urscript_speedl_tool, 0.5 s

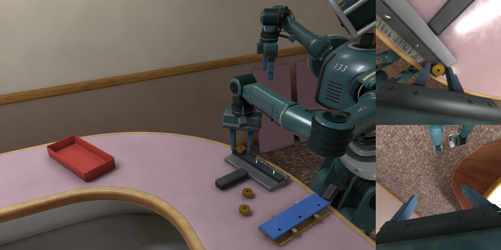R 295 412 1250, 0 100 0, -5 0 -100, 110. L 144 540 893, 0 100 1, -93 -1 36, 40. Base. Camera 590, -2 45 89, 100 5 0

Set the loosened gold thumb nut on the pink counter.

speedl(in_tool([0.000, 0.000, 0.000, 0.00, 0.00, 0.00]), a=5) # right
rq_move(0) # right
speedl(in_tool([0.000, 0.000, 0.001, 0.00, -0.01, 2.10]), a=5) # left
rq_move(163) # left
set_base([0.000, 0.000, 0.000])
